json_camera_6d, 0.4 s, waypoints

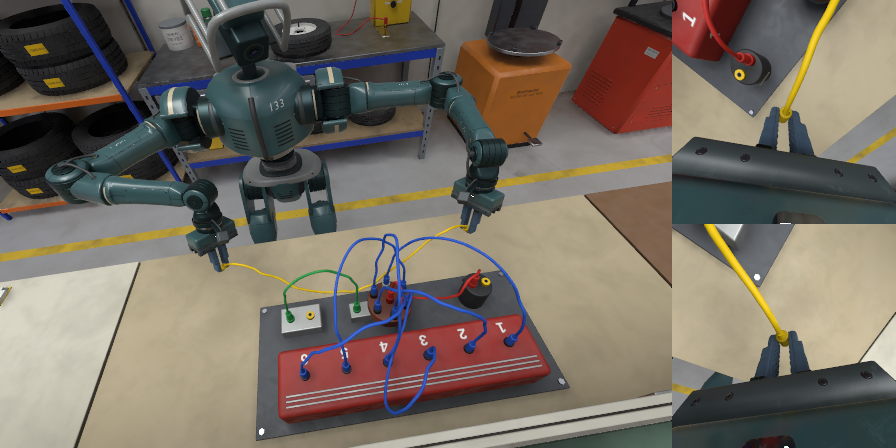R -307 109 807, 2 84 54, -59 45 -67, 14. L 350 6 797, 6 78 62, -54 -50 68, 14. Base. Camera 832, -8 -64 -76
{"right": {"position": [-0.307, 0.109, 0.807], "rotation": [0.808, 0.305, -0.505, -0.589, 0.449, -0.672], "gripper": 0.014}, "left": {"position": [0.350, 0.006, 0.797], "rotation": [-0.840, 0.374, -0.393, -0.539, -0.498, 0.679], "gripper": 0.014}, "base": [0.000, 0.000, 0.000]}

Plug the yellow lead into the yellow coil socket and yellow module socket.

{"right": {"position": [-0.181, 0.132, 0.782], "rotation": [0.539, 0.171, -0.825, -0.812, 0.367, -0.454], "gripper": 0.000}, "left": {"position": [0.423, 0.013, 0.740], "rotation": [-0.707, 0.187, -0.682, -0.679, -0.449, 0.581], "gripper": 0.000}, "base": [0.000, 0.000, 0.000]}
